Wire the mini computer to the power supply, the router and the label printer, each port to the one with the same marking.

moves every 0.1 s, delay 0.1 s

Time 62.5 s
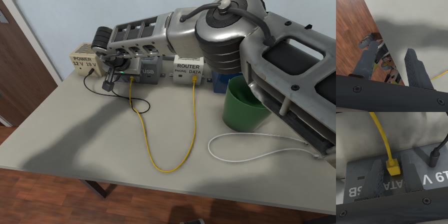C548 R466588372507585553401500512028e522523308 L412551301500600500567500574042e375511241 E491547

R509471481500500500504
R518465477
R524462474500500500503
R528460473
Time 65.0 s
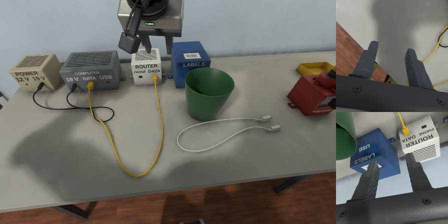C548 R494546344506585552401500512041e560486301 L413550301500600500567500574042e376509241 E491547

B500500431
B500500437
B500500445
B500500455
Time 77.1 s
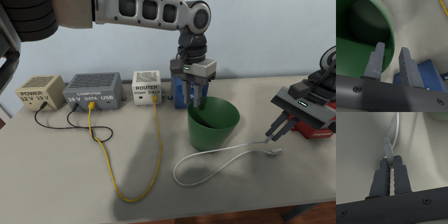C541 R569582318464593489437485577008e617520260 L518570341509599492426512566024e450505311 E512541

R464484466513473522500 L499480498e498491496
R464484467515474522500 L501486492500499498503e495491496
R466485469517476521500 L507490476500493492500
R470486473517479520500 L513493459499487486503
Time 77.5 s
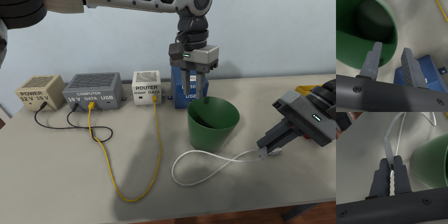C541 R553575303441580489424450541008e623525249 L518562338512599492425514564031e449500309 E512541

R479490481514485515500 L518496447498481479500
R487494489509491510500 L521498441496478474504e462486488
R494497495504495505500 L521499440493478473500e470484485
L521499442491479473500e485479483
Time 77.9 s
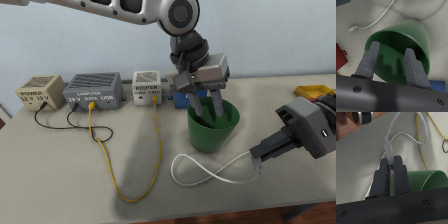C541 R545572296428569489431430515008e626529243 L526561315545589497419542540038e434495305 E512541

R500501500500500500500 L518501452491484479500e501475482
R500500500 L515502463493491485500e518468478
L514503469495494489500
L512505476496496493503
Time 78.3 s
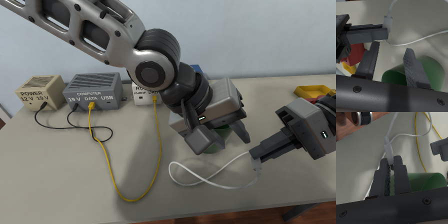C541 R545572296428568489431429514008e626530243 L533561296568573500428567518038e434483296 E512541

L511507486498498497500
L508507495
hold
hold
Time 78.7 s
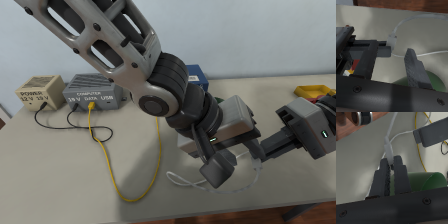C541 R545572296428568489431429515008e626530243 L537564290571570500431571515041e451470283 E512541

hold
hold
hold
hold
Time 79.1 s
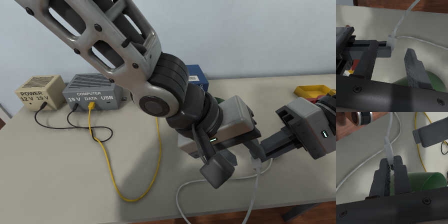C541 R545572296428569489431429514008e626530243 L537564290571570500431571515041e452470283 E512541

hold
hold
L503503500500500500494
L506506500500500500488
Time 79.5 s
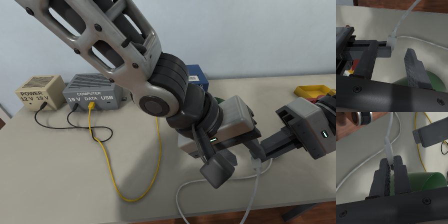C541 R545572296428569489431430515008e626530243 L537564290571570500431571515040e452470283 E512541

L511511500
L515515500
L514514500
L511510500
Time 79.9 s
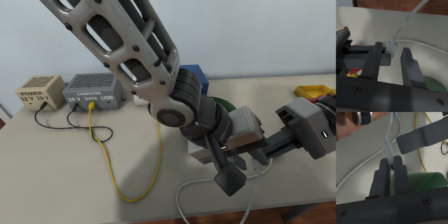C541 R545572296428569489431430515008e626530243 L543569290571570500431571515029e462471282 E512541

L506506500
L503503500
hold
hold
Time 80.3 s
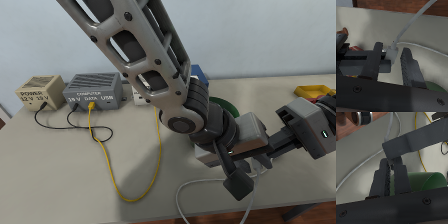C541 R545572296428569489431430514008e626530243 L545572290571570500431571515029e467472281 E512541

L500500500500500500471
hold
hold
hold
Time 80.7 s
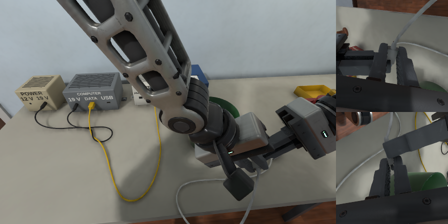C541 R545572296428569489431430515008e626530243 L545572290571570500431571515015e468473281 E512541

hold
hold
R500500500500500500513
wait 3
R501500500
R502499500
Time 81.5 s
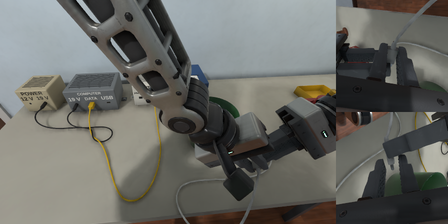C541 R545572296428569489431430515021e626530243 L545572290571570500431571515015e468473281 E512541

R504496501 L497502500
R508492501 L492505500
R517489504499501499500 L481508503500499501500
R527488509496504497500 L467509509500499503500
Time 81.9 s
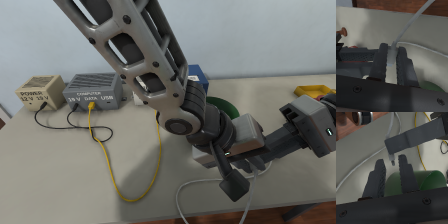C541 R547570296428569489431430515021e626529242 L543573290571570500431571515015e468472281 E512541

R533493515490511492505 L454508514500499506500
R535502519483521484500e497486507 L445507519499497509500e436507525
R534508520479527480505 L446505523499496511500e417521531
R531511520480530479500 L452505527500496512500e416533528
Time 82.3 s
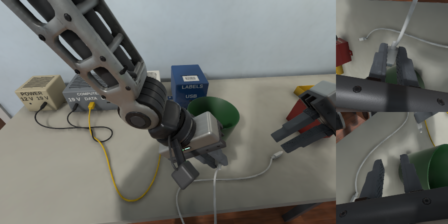C541 R560567302436576490427443537026e626526242 L525576296565576502425565512015e451473287 E512541

R530513519482531480505 L457505531500496513500e429539520
R531515520484534479500 L461505540500496515500e443542515
R532517521485537478505 L464505548500495516500e461542514
R531520522489532481500 L472504556501494516500e481536515
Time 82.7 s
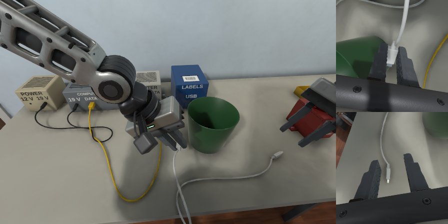C541 R574573311458590492443480580036e623520247 L506578310550587505413549507015e420489297 E512541

R528521520493524486500 L482504560502494516500e504526518
R518520513497513493500 L494505561502494516500e527512519
R507516506 L505504560502494516500e546504520
R502509502 L517503558503495516500e559504519
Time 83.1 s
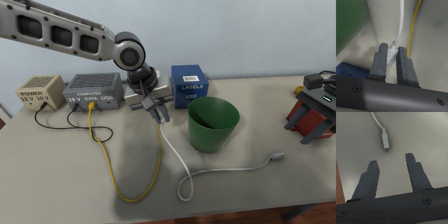C541 R586581319475597493474500597041e620519254 L497580335527596509404528500015e420501304 E512541

L527503552503495515500e568509517
R500500500500500500500 L541503535503495512500e571512511
L551504517503496509500e571513503
L550508503503498506500
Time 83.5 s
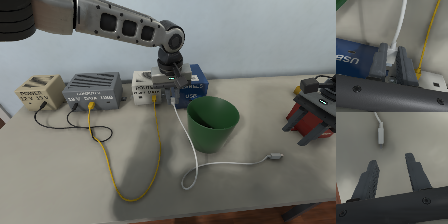C541 R586584319475597493475500597041e620520254 L507582356505599512401506492015e447506311 E512541

L543512497502499503500
L526513501
L510511506
L501506506500500500500
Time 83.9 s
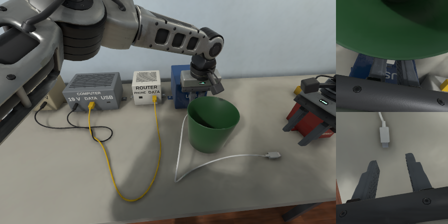C541 R586583319475597493475500597041e620520254 L524586357499599514401500490015e466512311 E512541

hold
L501500500
hold
hold
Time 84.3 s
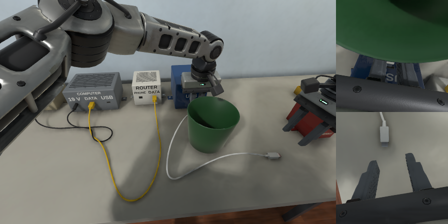C541 R586583319475597493475500597041e620520254 L524588359499599514401500490015e468514311 E512541

hold
L498502500
L497504501
L496505503
L496505505
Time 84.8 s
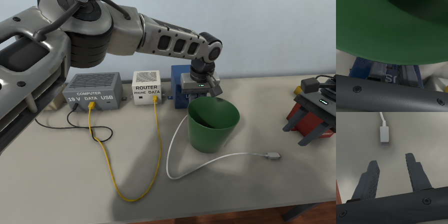C541 R586583319475597493475500597041e620520254 L523589359499599514401500490015e467515311 E512541

L497503506
L498501508e499508502
L499500509
L498500510
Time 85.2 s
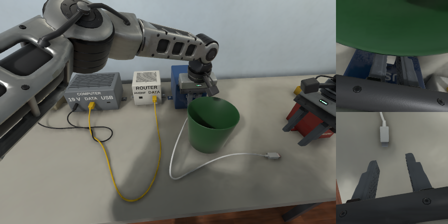C541 R586583319475597493475500597041e620520254 L522590362499599514401500490015e467518312 E512541

L498501509
hold
L499501508
hold
hold
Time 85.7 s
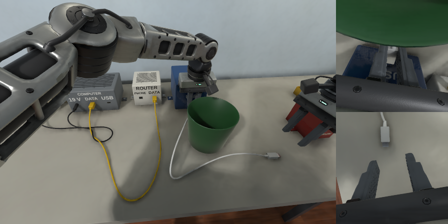C541 R586584319475597493475500597041e620520255 L522590363498599513401500490015e468519313 E512541

L499501510503500500500
L499501513504500500500
L498501515
L498501517505500499500
L498501517
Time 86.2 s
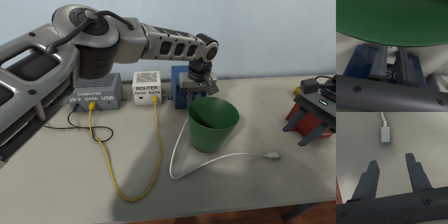C541 R586583319475597494475500597041e620520255 L522590363498599513400499490015e469520313 E512541

hold
L499500508502500499500
L500500503501500499500
L500500502
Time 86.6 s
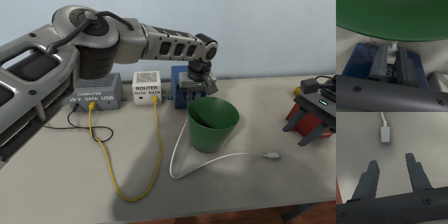C541 R586584319475597494475500597041e620520255 L522590364498599514400500490015e468520313 E512541

hold
L500500502
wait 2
L500500500
L500500498
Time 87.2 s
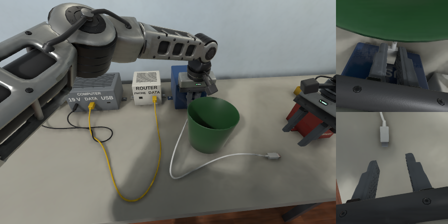C541 R586584319475597493475500597041e620520254 L522590364499599514400500490015e468519312 E512541

hold
hold
R501494500 L500500500499500500513
R503486499500500499500 L500500501
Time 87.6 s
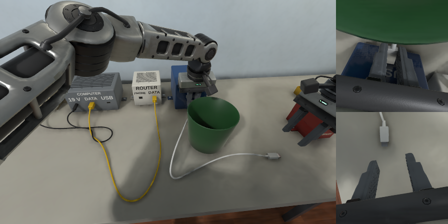C541 R586584319475597493475500597041e620520254 L522590363499599515400501490015e467519312 E512541

R506476492501500497500 L500499501
R507468483502500494500 L500497500
R507463471503500489500 L501492498
R507463462503500486500 L503487497
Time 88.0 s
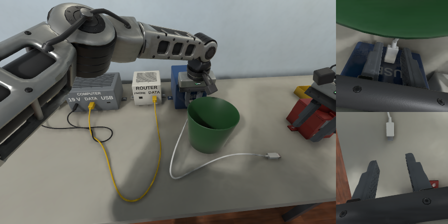C541 R588574316479598495475500597041e621516249 L522590364499599514400500490028e467519312 E512541

R506469460503500487500 L513482495500503500500
R505478464502500489500 L526480493500508500503
R504493476 L539485491499518499500
R501504488500500498500 L546493488498528498500
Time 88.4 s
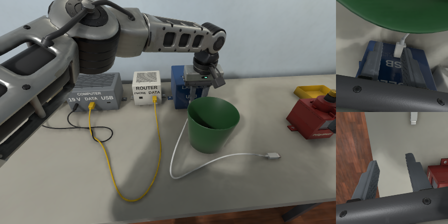C541 R591561300498600500475499597041e625513236 L528582362500599514400501496031e471517311 E512541

R500506496 L546499481499536497500e529510488
L543499473501540495504e514501493
Re499496500 L537498466502542494500e501495499
L531499460503542494500e493491503
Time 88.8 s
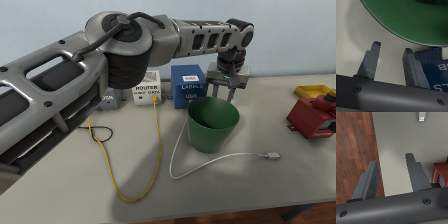C541 R591562296500600500475500597041e626515234 L547580354511599510411505545035e483521306 E512541

R500500500 L526499456505542494500
L523499454506541493505
L522499453506538493500
L521500454506534494500e497496500
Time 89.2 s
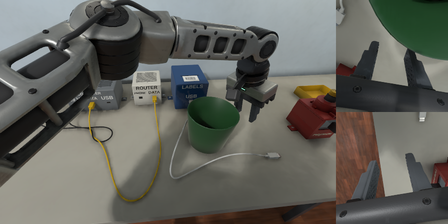C541 R591562296500600500475500597041e626514233 L560580335525597506456506589040e479518308 E512541

L520504458505525495500
L518507464504516497500
L513509477502508498500
L508510490500502499503
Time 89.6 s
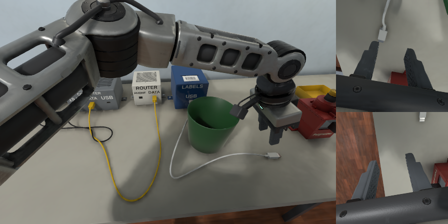C541 R591562296500600500475500597041e626514233 L569581317533594502494500600040e480517307 E512541

L503507498
hold
hold
hold
hold
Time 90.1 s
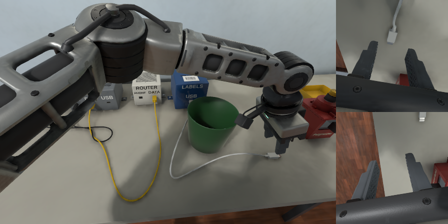C541 R591561296500600500475500597041e626514233 L571584314534594501496500600043e481518306 E512541

L502505500500500500493
L504512500500500500487
L507521500
L509527501500500500497
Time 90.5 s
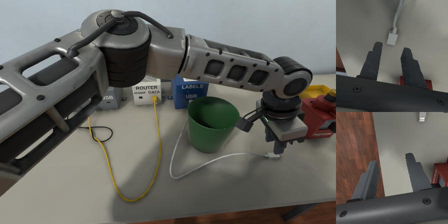C541 R591562296500600500475500597041e626514233 L572587314534594501496500600030e482520306 E512541

L508525501
L506520500e509511496
L504512500
L502505500
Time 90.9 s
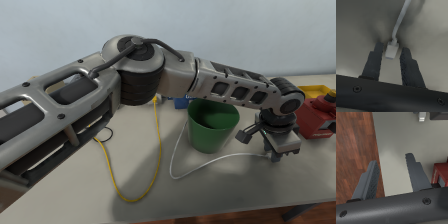C541 R591562296500600500475500597041e626514233 L575598314534594501496500600027e487528305 E512541

hold
hold
L500500500500500500473
hold
hold
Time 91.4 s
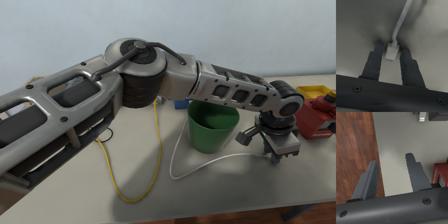C541 R591562296500600500475500597041e626514233 L575599314534594501496500600016e487528304 E512541

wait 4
R500500499
hold
hold
hold
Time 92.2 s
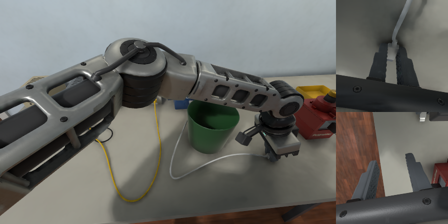C541 R591562296500600500475500597041e626514233 L575599314534594501496500600015e487528304 E512541

L500493500
L499484499
L492473495500499500500
L483466489500497501500e482470506
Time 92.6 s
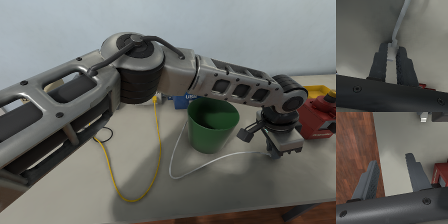C541 R591562296500600500475500597041e626514233 L575594314534594501496500600015e487527304 E512541

L468471481499494502500e473462507
L456481473498490502500
L448491470498486503500
L444498471497482504500
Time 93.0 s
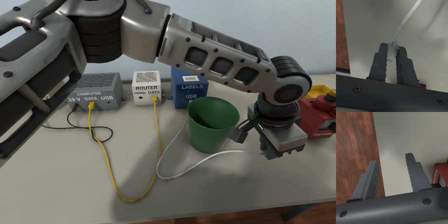C541 R591562296500600500475500597041e626514233 L560583304532595505484501599015e475511307 E512541

L442501476497478504500e470467495
L439502483498476504500e470467491
L438501495498476504500e466473492
L438501507499475504500
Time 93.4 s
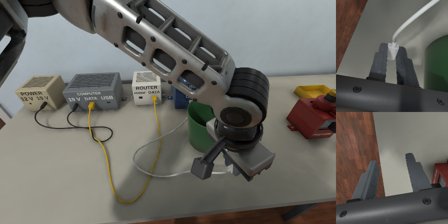C541 R591562296500600500475500597041e626514233 L534582295525596511453502588015e461496306 E512541

L440501519499475503500
L442501527500475502500
L445501533501475502500e456494493
L447500536502475502500e458498492
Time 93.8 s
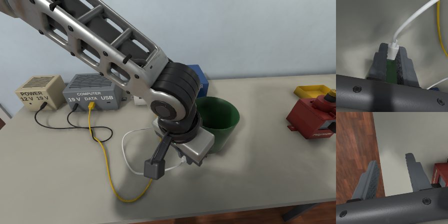C541 R591562296500600500475500597041e626514233 L508583304516597518424501565015e442490303 E512541

L448500538502475501500e450515497
L449501539502475500500e443532501
L448501539503475500500e445537497
L448500539504475500500e452532491
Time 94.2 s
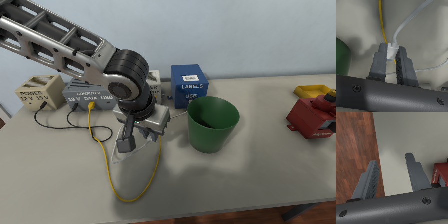C541 R591562296500600500475500597041e626514233 L486583320508597525405499532015e420496301 E512541

L449499538504477500500e457530487
L449500538504480500500e463526484
L450502539504485499500e469525483
L452504539503488499500e474522484
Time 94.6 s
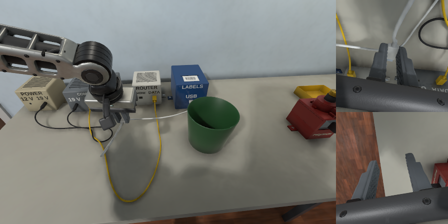C541 R591562296500600500475500597041e626514233 L463583337499595532400499500015e400510296 E512541

L460509538502492500500
L471513535502496500500
L484514525
L493511515
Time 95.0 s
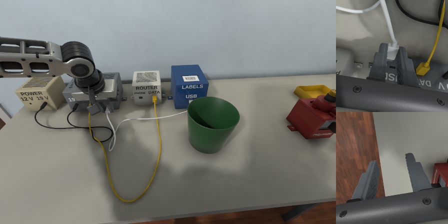C541 R591562296500600500475500597041e626514233 L447587352497594534401500490015e393517292 E512541

L499506507
hold
hold
hold
